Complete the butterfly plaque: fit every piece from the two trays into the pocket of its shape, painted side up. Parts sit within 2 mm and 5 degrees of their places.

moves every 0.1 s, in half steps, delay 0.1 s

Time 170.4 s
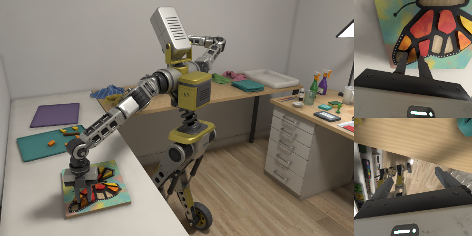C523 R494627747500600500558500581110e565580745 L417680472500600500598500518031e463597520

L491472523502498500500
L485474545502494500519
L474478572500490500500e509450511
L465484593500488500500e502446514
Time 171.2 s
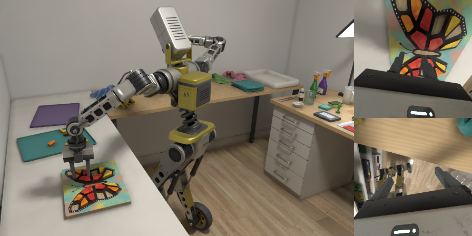C523 R494627747500600500558500581110e565580745 L404673505500600500595500532045e462580524

L457502616502484500500
L457500614502484500500
L457500614502486500500
L457500614500486500500
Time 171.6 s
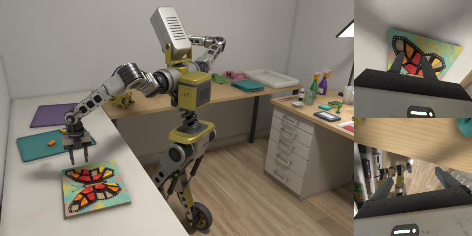C523 R494628747500600500558500581110e565580745 L395673530500600500591500542045e453577527

L457500614500486500500
L457500616500486500500
L457500616502484500500
L457500614502484500500
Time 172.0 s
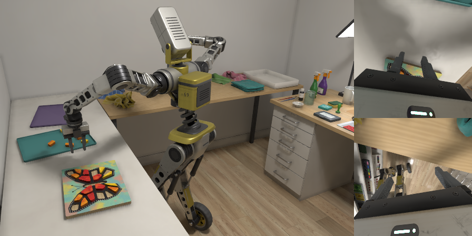C523 R494628747500600500558500581110e565580745 L385673555500600500586500551045e441581529

L457500614500486500500
L455500614500486500500
L455502614500486500500
L457502614502486500500
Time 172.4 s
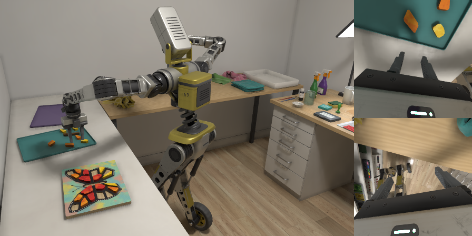C523 R494627747500600500558500581110e565580745 L375674580500600500580500560045e425598533

L457500614502486502500
L457500616500486502500e431624579
L457502616500486500500e432602599
L457506616500486500500
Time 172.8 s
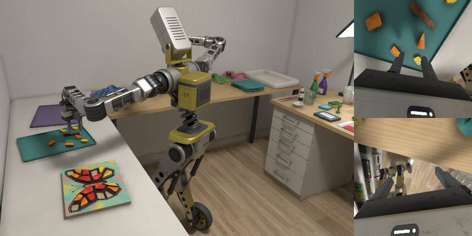C523 R494628747500600500558500581110e565581745 L365674605500600500573500569045e410624549

L457514616500486500500
L459518610500486502500
L465522599500488502500
L471520575500492502500
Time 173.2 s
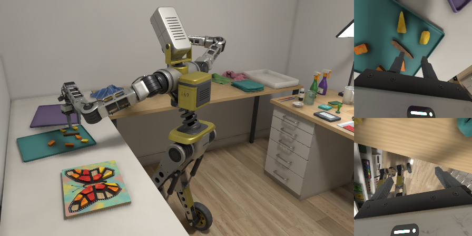C523 R494628747500600500558500581110e565580745 L356677628500600500565500576045e401634573

L480516548502496500500
L489512525502498500500
L497506510
L500502502
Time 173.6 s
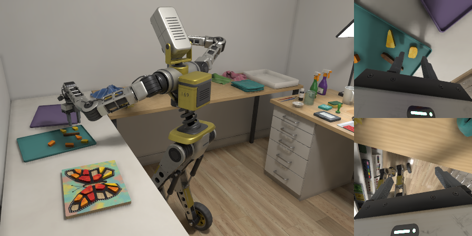C523 R494628747500600500558500581110e565580745 L354679635500600500563500578045e399635581

hold
hold
L500508500500500500495
L498516500
L498522500500500500495
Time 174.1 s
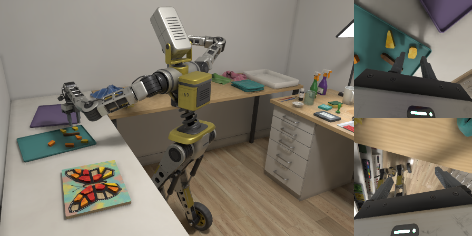C523 R494628747500600500558500581110e565580745 L353680635500600500563500578040e399635581

L500522500
L500518500
L500512500
L500506500
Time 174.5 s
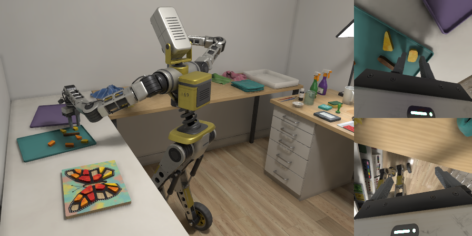C523 R494628747500600500558500581110e565580745 L353685635500600500563500578035e400637581

L500502500500500502495
hold
L500500498500500500495
hold
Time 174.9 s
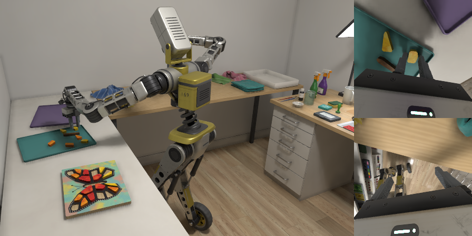C523 R494628747500600500558500581110e565580745 L353685635499600500563500578025e400637580

L500500500500500500495
hold
L500498500
L500482500
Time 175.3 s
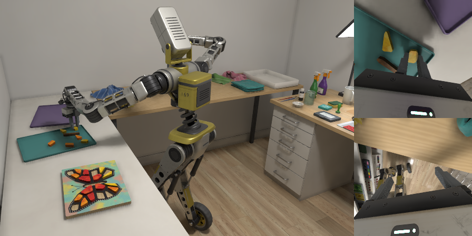C523 R494628747500600500558500581110e565580745 L353685635499600500563500578023e400637580

L500466498500498500495
L504460486500494500500
L510464467500486500500
L519470438500474498500
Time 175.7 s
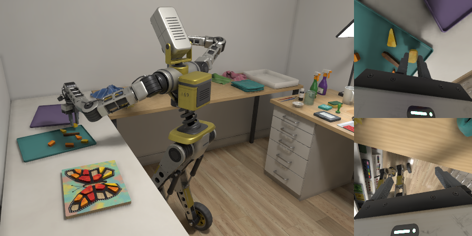C523 R494628747500600500558500581110e565580745 L354677632499600500559501581023e400635577

L528476415500466498500
L534484395500458498500e532472397
L539492386500454498500
L540498382500452498500
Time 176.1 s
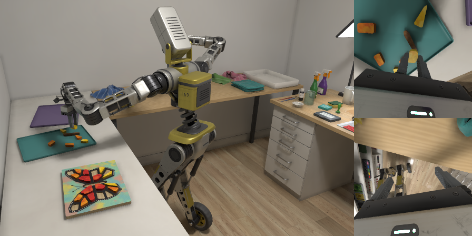C523 R494627747500600500558500581110e565580745 L362674610499600500532500595023e407629555

L538500381500450498500
L538500381500450500500
L540500382500452500500
L539498384500452498500e563350457
